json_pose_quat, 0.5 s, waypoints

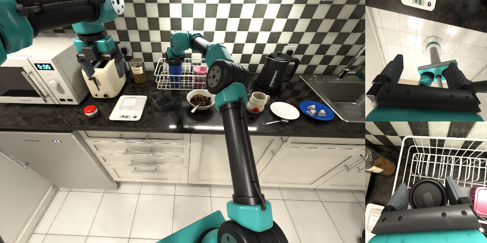R 909 -351 199, 68 -10 -72, -15 -99 0, 80. L 580 14 347, 0 0 -100, -43 -90 0, 94. Camera 44 -32 593, 64 -28 -71, -40 -92 0
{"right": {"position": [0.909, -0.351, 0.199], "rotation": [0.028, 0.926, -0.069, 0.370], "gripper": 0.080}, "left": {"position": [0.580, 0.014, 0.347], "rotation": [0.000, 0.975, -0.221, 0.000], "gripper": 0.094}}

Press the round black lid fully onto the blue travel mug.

{"right": {"position": [0.910, -0.351, 0.178], "rotation": [0.027, 0.929, -0.069, 0.364], "gripper": 0.070}, "left": {"position": [0.581, 0.013, 0.347]}}
